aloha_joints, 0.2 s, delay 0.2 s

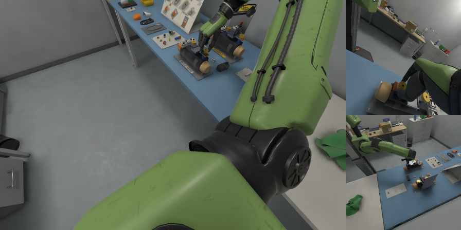R joints -45 128 58 83 63, 479 -468 133, 1 2 -100, 17 98 2, 11, tips 15 29 124, 15 64 126, 6 44 70, -10 42 62. Torso joints 541. Base. Camera 105 -36 477, 40 -26 -88, -54 -84 0
[-0.792, 2.233, 1.005, 1.445, 1.104, 0.11, 0.015, 0.029, 0.124, 0.015, 0.064, 0.126, 0.006, 0.044, 0.070, -0.010, 0.042, 0.062, 0.541, 0.000, 0.000, 0.000]

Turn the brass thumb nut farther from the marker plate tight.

[-0.793, 2.234, 1.004, 1.447, 1.105, 0.17, 0.014, 0.025, 0.124, 0.017, 0.069, 0.126, 0.006, 0.044, 0.069, -0.010, 0.042, 0.062, 0.541, 0.000, 0.000, 0.000]
